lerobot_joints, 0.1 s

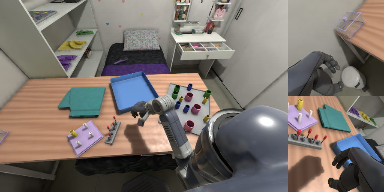R joints 57 4 -56 123 18 -89 -18, 406 -154 108, 0 3 -100, 91 40 1, 32, tips 15 23 124, 24 70 125, 6 70 125, -10 40 66, -21 39 60. L joints 85 26 -43 118 10 -100 19, 342 495 166, 0 0 -100, -61 -80 0, 29, tips 14 -25 124, 24 -69 125, 6 -69 125, -10 -40 66, -21 -39 60. Torso joints 656. Base. Head -26 49. Camera 102 -34 665, 59 -29 -75, -44 -90 0
{"right_j1.pos": 57.0, "right_j2.pos": 3.7, "right_j3.pos": -56.2, "right_j4.pos": 122.6, "right_j5.pos": 18.3, "right_j6.pos": -89.4, "right_j7.pos": -17.6, "right_grip.pos": 34, "right_thumb_x.pos": 14.9, "right_thumb_y.pos": 23.3, "right_thumb_z.pos": 124.4, "right_index_x.pos": 23.8, "right_index_y.pos": 70.5, "right_index_z.pos": 125.0, "right_middle_x.pos": 6.2, "right_middle_y.pos": 70.4, "right_middle_z.pos": 125.2, "right_ring_x.pos": -10.1, "right_ring_y.pos": 40.3, "right_ring_z.pos": 65.9, "right_little_x.pos": -21.2, "right_little_y.pos": 39.5, "right_little_z.pos": 59.6, "left_j1.pos": 85.4, "left_j2.pos": 26.3, "left_j3.pos": -43.5, "left_j4.pos": 117.7, "left_j5.pos": 9.9, "left_j6.pos": -100.0, "left_j7.pos": 18.6, "left_grip.pos": 30, "left_thumb_x.pos": 14.4, "left_thumb_y.pos": -24.6, "left_thumb_z.pos": 123.9, "left_index_x.pos": 23.6, "left_index_y.pos": -69.0, "left_index_z.pos": 125.1, "left_middle_x.pos": 6.0, "left_middle_y.pos": -68.7, "left_middle_z.pos": 125.4, "left_ring_x.pos": -9.7, "left_ring_y.pos": -40.3, "left_ring_z.pos": 66.1, "left_little_x.pos": -20.9, "left_little_y.pos": -38.7, "left_little_z.pos": 59.7, "t1.pos": 655.7, "forward.pos": 0.0, "left.pos": 0.0, "turn_left.pos": 0.0, "pan.pos": -26.3, "tilt.pos": 48.6}

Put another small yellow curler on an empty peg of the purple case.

{"right_j1.pos": 63.9, "right_j2.pos": -2.4, "right_j3.pos": -49.1, "right_j4.pos": 125.8, "right_j5.pos": 18.0, "right_j6.pos": -92.0, "right_j7.pos": -26.6, "right_grip.pos": 33, "right_thumb_x.pos": 15.0, "right_thumb_y.pos": 23.2, "right_thumb_z.pos": 124.5, "right_index_x.pos": 23.8, "right_index_y.pos": 70.5, "right_index_z.pos": 124.9, "right_middle_x.pos": 6.2, "right_middle_y.pos": 70.5, "right_middle_z.pos": 125.2, "right_ring_x.pos": -10.2, "right_ring_y.pos": 40.3, "right_ring_z.pos": 65.7, "right_little_x.pos": -20.8, "right_little_y.pos": 39.5, "right_little_z.pos": 59.7, "left_j1.pos": 85.4, "left_j2.pos": 26.3, "left_j3.pos": -43.5, "left_j4.pos": 117.7, "left_j5.pos": 9.8, "left_j6.pos": -100.0, "left_j7.pos": 18.6, "left_grip.pos": 30, "left_thumb_x.pos": 14.4, "left_thumb_y.pos": -24.8, "left_thumb_z.pos": 123.9, "left_index_x.pos": 23.6, "left_index_y.pos": -69.0, "left_index_z.pos": 125.1, "left_middle_x.pos": 6.0, "left_middle_y.pos": -68.8, "left_middle_z.pos": 125.4, "left_ring_x.pos": -9.7, "left_ring_y.pos": -40.3, "left_ring_z.pos": 65.8, "left_little_x.pos": -20.7, "left_little_y.pos": -38.6, "left_little_z.pos": 59.6, "t1.pos": 655.7, "forward.pos": 0.0, "left.pos": 0.1, "turn_left.pos": 0.0, "pan.pos": -26.2, "tilt.pos": 48.6}
